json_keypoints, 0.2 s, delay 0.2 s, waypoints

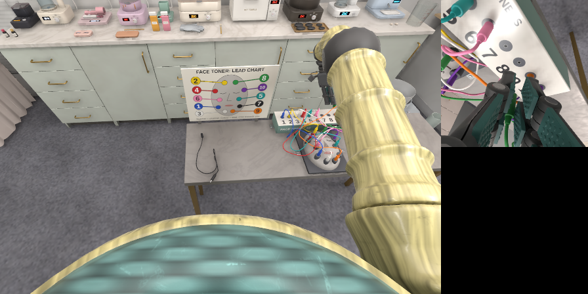R 901 -533 143, -39 -37 -84, 70 -72 -1, 11. Base. Camera 124 -1 810, 60 0 -80, 0 -100 0
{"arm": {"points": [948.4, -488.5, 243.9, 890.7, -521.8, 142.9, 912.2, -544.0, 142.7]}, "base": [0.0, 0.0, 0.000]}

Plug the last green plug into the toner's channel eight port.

{"arm": {"points": [948.6, -487.9, 236.5, 892.5, -523.0, 135.5, 910.5, -541.6, 135.3]}, "base": [-0.2, 0.0, 0.000]}
